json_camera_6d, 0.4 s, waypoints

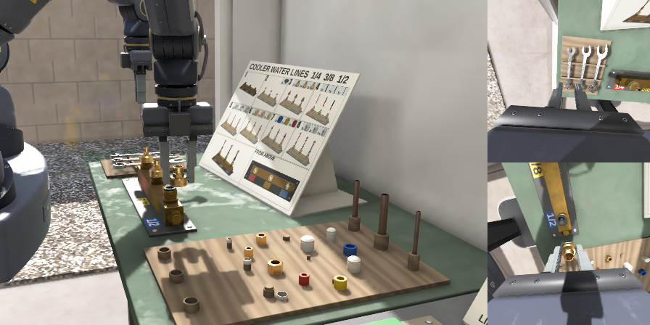R -110 22 872, -1 97 26, 97 -5 22, 30. L -265 -166 1328, -1 97 25, 35 24 -91, 24. Base. Camera 1131, 1 -97 -26
{"right": {"position": [-0.110, 0.022, 0.872], "rotation": [-0.229, -0.252, 0.940, 0.973, -0.047, 0.225], "gripper": 0.030}, "left": {"position": [-0.265, -0.166, 1.328], "rotation": [0.938, -0.077, 0.338, 0.347, 0.240, -0.907], "gripper": 0.024}, "base": [0.000, 0.000, 0.000]}

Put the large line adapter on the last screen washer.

{"right": {"position": [-0.122, 0.009, 0.895], "rotation": [-0.508, -0.219, 0.833, 0.861, -0.124, 0.493], "gripper": 0.000}, "left": {"position": [-0.265, -0.166, 1.327], "rotation": [0.938, -0.077, 0.338, 0.347, 0.241, -0.906], "gripper": 0.024}, "base": [0.000, 0.000, 0.000]}
